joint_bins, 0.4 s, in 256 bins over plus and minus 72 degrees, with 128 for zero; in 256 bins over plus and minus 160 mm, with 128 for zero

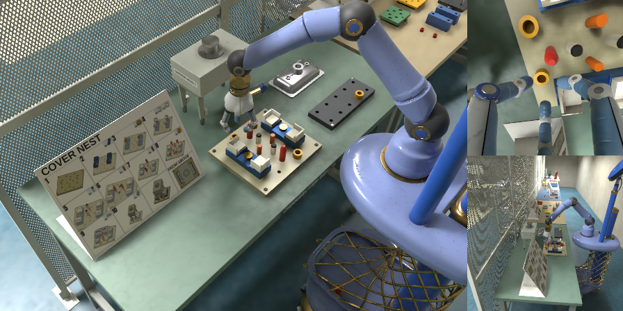R joints -14 40 18 88 -15 52 -101, 530 232 90, 2 0 -100, -75 66 -1, 39, tips 0 -28 146, 24 14 146, -24 14 146. Torso joints 573. Base. Camera -167 977 1146, 45 -47 -76, -72 -70 0

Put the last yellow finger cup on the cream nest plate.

132 100 130 162 136 120 140 71 128 128 128 128 128 128 128 128 128 128 128 128 128
